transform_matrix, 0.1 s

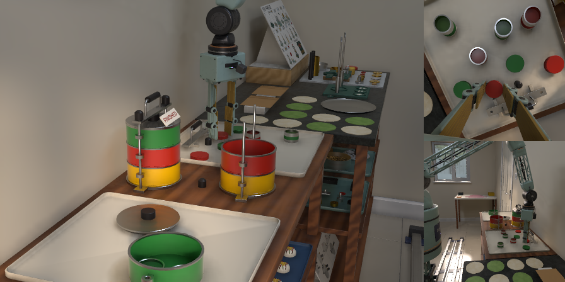R 786 -10 35, 0 0 -100, 50 87 0, 52. Camera 265 1656 573, 30 -90 -31, -95 -32 2
matrix: -0.866 0.500 -0.002 0.786 0.500 0.866 -0.001 -0.010 0.001 -0.002 -1.000 0.035; gripper: 0.052

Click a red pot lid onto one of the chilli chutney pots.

matrix: -0.866 0.500 -0.002 0.766 0.500 0.866 -0.001 -0.012 0.001 -0.001 -1.000 0.063; gripper: 0.044
